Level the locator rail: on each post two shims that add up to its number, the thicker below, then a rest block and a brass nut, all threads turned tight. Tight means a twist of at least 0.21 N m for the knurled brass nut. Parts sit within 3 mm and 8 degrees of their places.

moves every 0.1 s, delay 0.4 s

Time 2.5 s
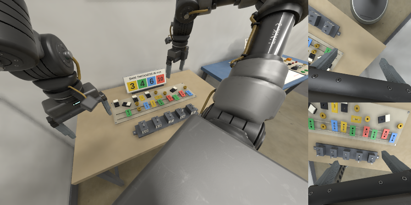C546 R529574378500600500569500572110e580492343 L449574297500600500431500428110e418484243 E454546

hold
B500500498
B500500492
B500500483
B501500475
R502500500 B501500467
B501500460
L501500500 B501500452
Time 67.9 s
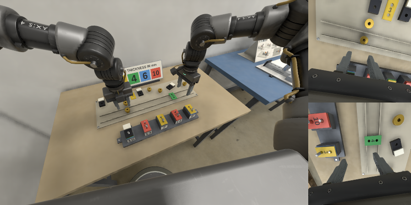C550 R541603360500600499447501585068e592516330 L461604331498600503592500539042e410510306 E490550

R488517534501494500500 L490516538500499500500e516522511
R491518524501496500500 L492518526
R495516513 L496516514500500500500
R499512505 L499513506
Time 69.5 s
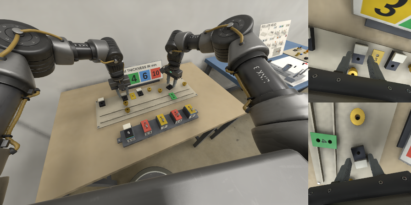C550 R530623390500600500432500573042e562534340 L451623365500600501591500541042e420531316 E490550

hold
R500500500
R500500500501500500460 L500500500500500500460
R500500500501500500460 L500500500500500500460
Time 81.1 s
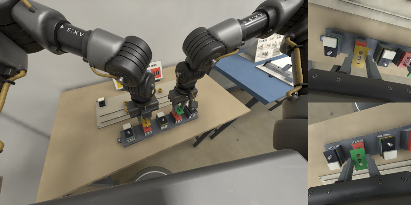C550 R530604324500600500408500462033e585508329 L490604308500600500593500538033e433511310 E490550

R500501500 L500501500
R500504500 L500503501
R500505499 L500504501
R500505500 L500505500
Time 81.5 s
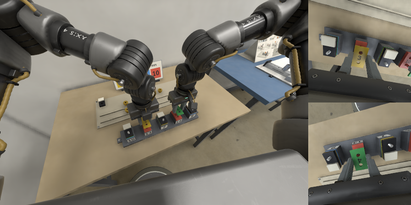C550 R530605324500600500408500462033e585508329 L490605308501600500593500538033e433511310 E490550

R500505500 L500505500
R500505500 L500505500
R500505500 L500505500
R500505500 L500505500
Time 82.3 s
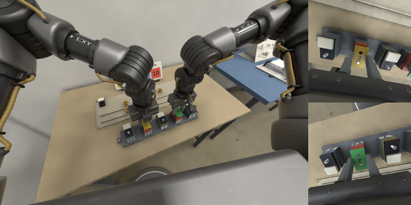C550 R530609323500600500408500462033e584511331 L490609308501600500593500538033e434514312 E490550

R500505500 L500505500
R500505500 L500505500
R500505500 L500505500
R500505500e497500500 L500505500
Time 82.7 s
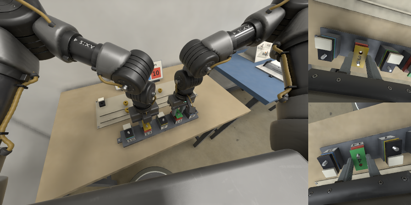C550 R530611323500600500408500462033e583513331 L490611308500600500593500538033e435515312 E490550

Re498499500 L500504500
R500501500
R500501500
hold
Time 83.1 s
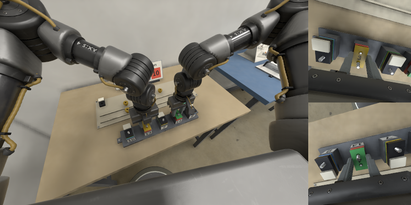C550 R530613323500600500408500462033e583514332 L490613308500600500593500538033e435516312 E490550

hold
R500501500500500500510 L500501500500500500510
R500501500500500500509 L500501500500500500509
hold
hold
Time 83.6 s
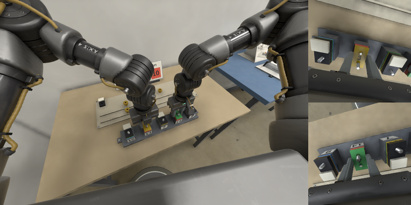C550 R530614324500600500408500462033e583514332 L490613308500600500593500538033e435517313 E490550

R500494500 L500494500
R500486499 L500484499
R499475500500499500500 L496472501
R498465502500497500500 L491463505
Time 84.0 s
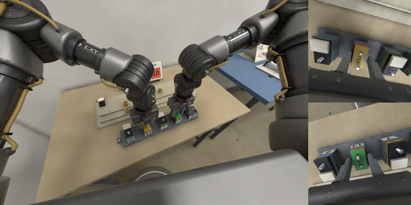C550 R530614323500600500408500462042e583514332 L490614308500600500593500538042e435517313 E490550

R492468511500490499500 L480469512
R484482524500478499500e487488496 L467486520500499500500
R477497533500470500500 L458502526
R475504537500467500500 L455507529
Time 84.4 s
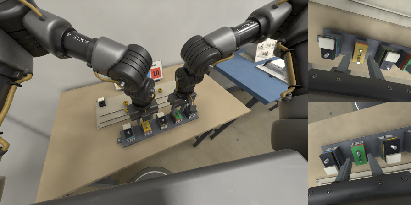C550 R529604324500600500408500460042e585508329 L488603309500600500593500538042e431509310 E490550

R476507537500467500500 L456508528500499501500e466505495
R477508535500467500500 L458508526e470505494
R477509535501466501500 L458508526500499500500e470507494
R477510534501467500500 L458509526500499500500
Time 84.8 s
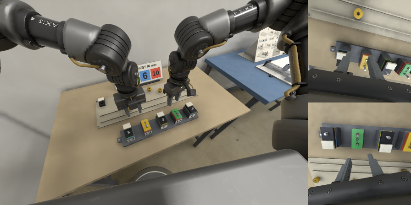C551 R521600336500600500430500428042e578506329 L473600319501600500592499539042e416509307 E490550

R476511536501467500500 L457510527
R476512535500467500500 L457511527501499501500
R477511536501467501500 L457510527
R477510535501467501500 L458509526500499500500
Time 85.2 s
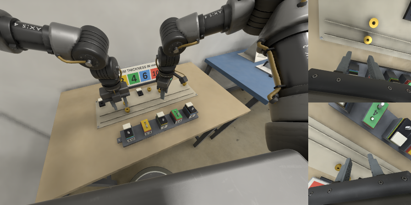C550 R511604351500600500472500404042e565509332 L455604330501600499592500540042e403512305 E490550

R477511535501467500500e462518501 L458509526500499500500
R476511535501467500500e460527502 L457510527501499500500
R479513531501471500500e464531502 L462512524501499500500
R485516523501478500500e471526500 L471514518
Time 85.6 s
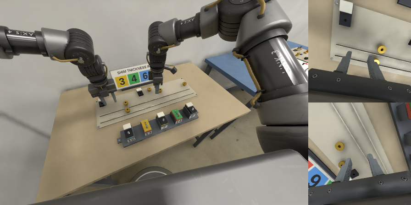C550 R503608364500600499514500401042e554512333 L439608340500600500591500541042e396515303 E490550

R491516514500486500500e480520499 L482514512
R496513507500493500500 L491513506
R499509503 L497509502500499501500
hold
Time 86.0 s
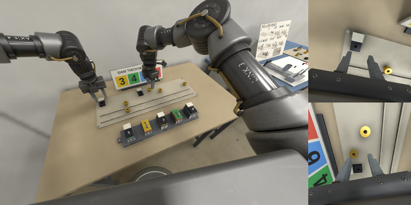C551 R494613378500600500556500417042e538522333 L422613350501600500591499542042e391520302 E490550

hold
R500499499
hold
R500502500
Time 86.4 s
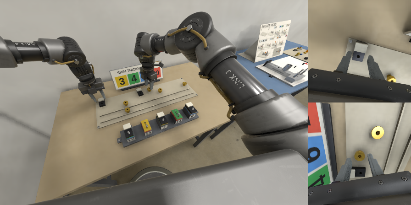C550 R492618381500600500563500423042e531529333 L418618353500600499590500543042e390524303 E490550

R501506500
R501510500
R501512500
R500511500
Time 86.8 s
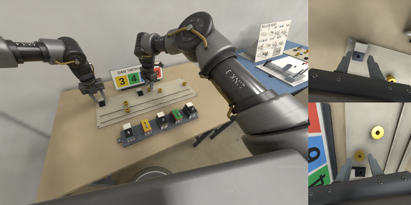C550 R492618381500600500563500422042e531529333 L418618353500600500590500543042e390524303 E490550

R500507500
R500504500
hold
hold
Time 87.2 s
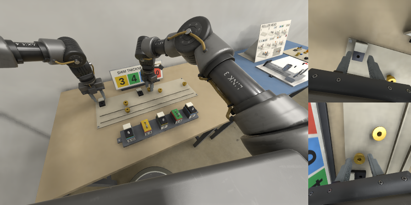C550 R492622381500600500563500422042e531532334 L418618353500600500590500543042e390524303 E490550

hold
R500500499501500501460
R500500499501500501460
R500499500500500500460
R500499500500500500465
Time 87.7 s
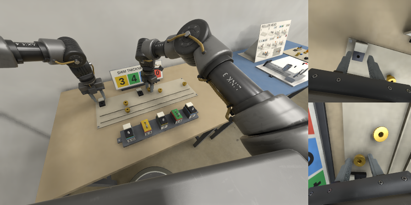C550 R492624381500600500563500422042e531533334 L418618353500600500590500543042e390524303 E490550

R500500500500500500500
hold
R500494500
R500483499
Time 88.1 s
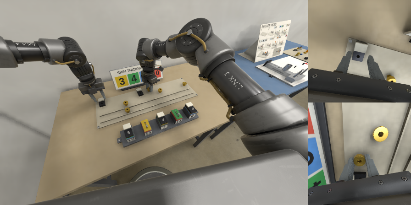C550 R492623381499600500563501422029e532532334 L418618353500600500590500543042e390524303 E490550

R502470493500497500500
R505461484500493500500 L500500499
R508464470500487500500
R512475458499482499500
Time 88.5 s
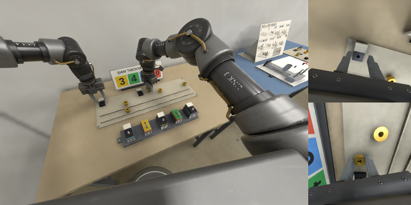C551 R492622380499600500563501422029e533530334 L418618353500600500590500543042e390524303 E490550

R515484450499479499500
R515487449499478500500
R515488448499478500500
R514488448499478500500
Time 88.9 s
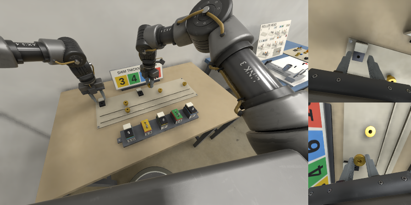C550 R494608372499600501573501432029e543515332 L418618353500600500590500543042e390524303 E490550

R515489447499477500500
R515489447499477500500
R515492448499478500500
R515495447499477499500
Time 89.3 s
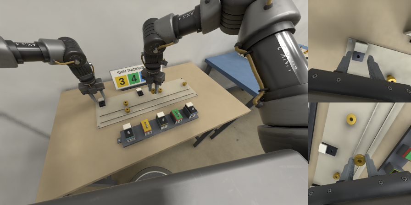C550 R500603350500600501591501458029e555504329 L418618353500600500590500543042e390524303 E490550

R513499451499479499500
R511502459499483500500
R508506472499488500500e498497498
R504509485499493500500
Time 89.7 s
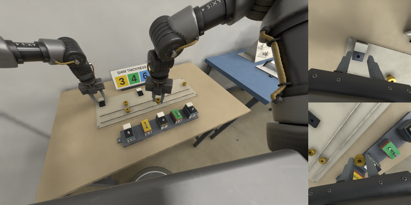C550 R507599329499600501599501490029e562497325 L418618353500600500590500543042e390524303 E490550

R502508493
R501505497500499500500
R500501499
hold
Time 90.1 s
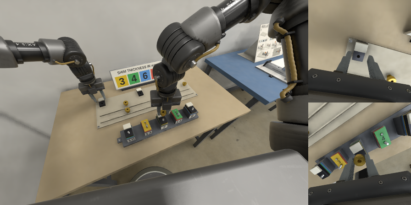C550 R511600314500600500599500513029e562496324 L418618353500600500590500543042e390524303 E490550

hold
R500501500
R501503500
R501504500
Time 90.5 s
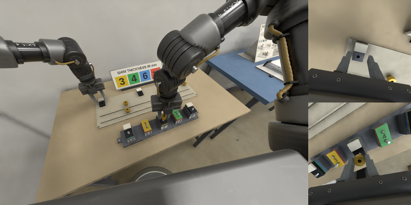C550 R511602312500600500599500514029e561497325 L418618353500600500590500543042e390524303 E490550

R500504500
R500504499
R500504499
R500505500
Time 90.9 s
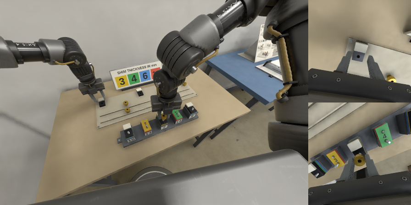C550 R511603312500600500599500514029e561497325 L418618353500600500590500543042e390524303 E490550

R500505500
R500503500
hold
hold
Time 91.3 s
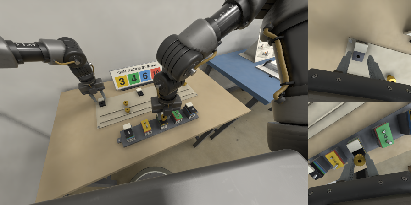C550 R511605312500600500599500514029e560499326 L418618353500600500590500543042e390524303 E490550

R500501500500523500500
R500501500500545500500e499500499
R500501500500555500500
R500501500500556500500e498499499
R500501500500556500500
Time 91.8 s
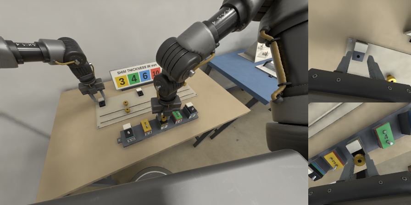C550 R511605312500600500599500511029e560500327 L418618353500600500590500543042e390524303 E490550

R500501500500556500500
R500501500500556500500e499499499
R500501500500556500500
R500501500500556500500
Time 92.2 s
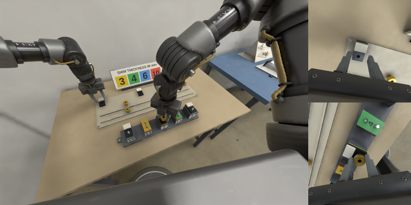C550 R511605312500600500577500437029e560499326 L418618353500600500590500543042e390524303 E490550

R500501500500557500500e499499500
R500501500500556500500
R500501500500556500500
R500501500500557500500e499499499
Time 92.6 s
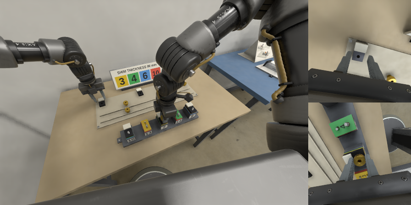C550 R511605312500600500507500400029e560499326 L418618353500600500590500543042e390524303 E490550

R500501499500557500500
R500501499500556500500
R500501499500556500500e499500501
R500501499500555500500
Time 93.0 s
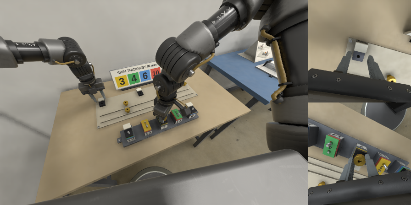C550 R511605312500600500432500427029e559498326 L418618353500600500590500543042e390524303 E490550

R500501499500556500500e499499500
R500501499500556500500
R500501499500556500500e499499499
R500501499500555500500
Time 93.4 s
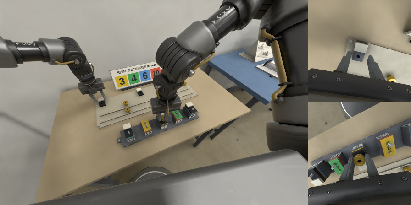C550 R511605312500600500400500500029e559498326 L418618353500600500590500543042e390524303 E490550

R500501499500556500500
R500501499500556500500e500500500
R500501499500556500500
R500501499500555500500e499499500
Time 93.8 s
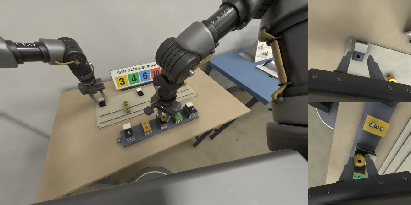C550 R511605312500600500431500573029e559498325 L418618353500600500590500543042e390524303 E490550

R500501500500552501500
R500501500500533500500
hold
R500501500500502500500
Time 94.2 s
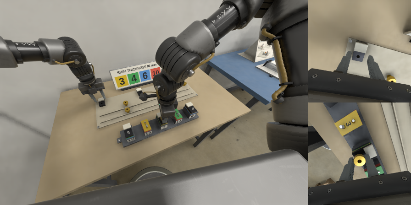C550 R512605312500600500507500600029e559498325 L418618353500600500590500543042e390524303 E490550

hold
hold
R500500500500500500500
hold
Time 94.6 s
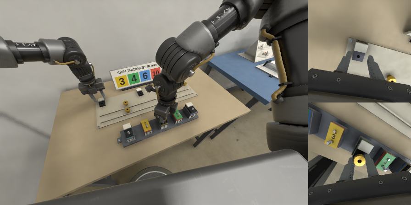C550 R511606312500600500545500589029e559498326 L418618353500600500590500543042e390524303 E490550

hold
hold
R500500500500500500510
R500500500500500500508
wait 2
R500500500500498500500
R500500500500480500500
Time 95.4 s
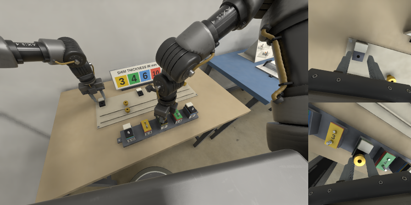C550 R512606312500600500545500589029e559498326 L418618353500600500590500543042e390524303 E490550

R500500500500459500500
R500501499500447500500e500500501
R500500499500444500500
R500499500500443500500e500499499 L500500500
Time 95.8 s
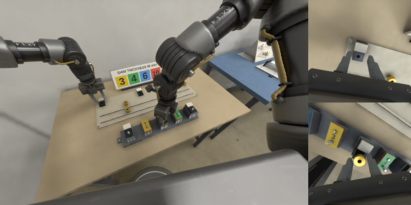C550 R511606312500600500535500594037e559498326 L418618353500600500590500543042e390524303 E490550

R500499500500443500500
R500500500500443500500e500499500
R500500500500443500500
R500500500500443500500
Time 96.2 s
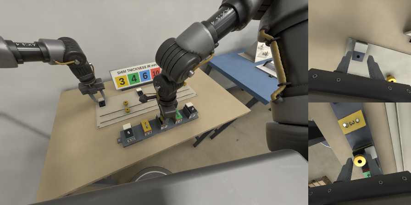C550 R511606312500600500457501590037e559499326 L418618353500600500590500543042e390524303 E490550

R500500500500443500500e500499500
R500500500500443500500
R500500500500443500500
R500500500500444500500e501500500
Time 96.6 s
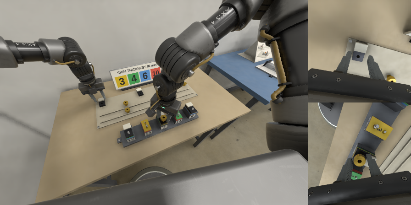C550 R511606312501600500404501528037e559499326 L418618353500600500590500543042e390524303 E490550

R500500500500444501500
R500499500500443500500e501499500
R501499500500443500500
R500500500500443500500e500499500
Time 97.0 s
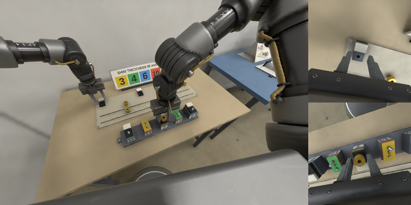C550 R511606312501600500415500448037e559499326 L418618353500600500590500543042e390524303 E490550

R500501500500443500500
R500500500500444500500
R500500499500443500500e501500500
R500500499500442500500
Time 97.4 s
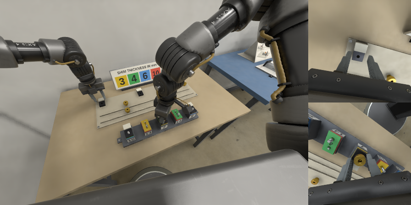C550 R512606312500600500471500404037e560499326 L418618353500600500590500543042e390524303 E490550

R500500500500443500500
R500499500500444500500e501500500
R500500500500443500500
R500500500500443500500e500499500
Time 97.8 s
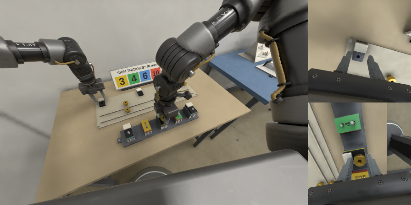C550 R511606312500600500552500414037e560499326 L418618353500600500590500543042e390524303 E490550

R500500500500445500500
R500500500500462500500
R500500499500484500500
hold
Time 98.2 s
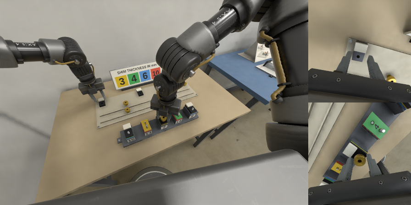C550 R511606312500600500600500491037e560500327 L418618353500600500590500543042e390524303 E490550

R500500500500500500500
hold
R501500500500500500463
hold
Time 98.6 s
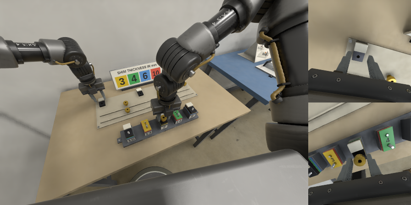C550 R511606312499600500597501525037e560500327 L418618353500600500590500543042e390524303 E490550

hold
hold
R500500500500502500500
R500500500500519500500
R500500500500541500500e498498498
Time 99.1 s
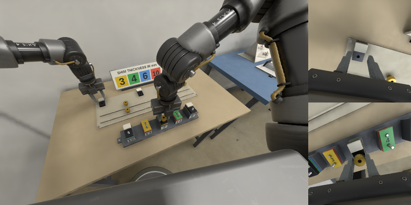C550 R512606312499600500597501525029e561500327 L418618353500600500590500543042e390524303 E490550

R500500500500553500500
R500500500500556500500
R500500500500557500500e499499499
R500500500500557500500
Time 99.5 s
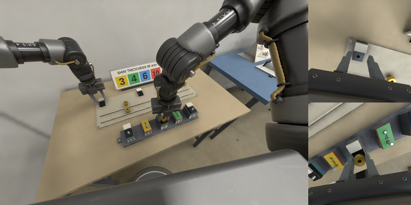C550 R511606312499600500600501496029e560500327 L418618353500600500590500543042e390524303 E490550

R500500500500557500500e499498499
R500500500500557500500
R500500500500556500500e500498500
R500500500500558500500
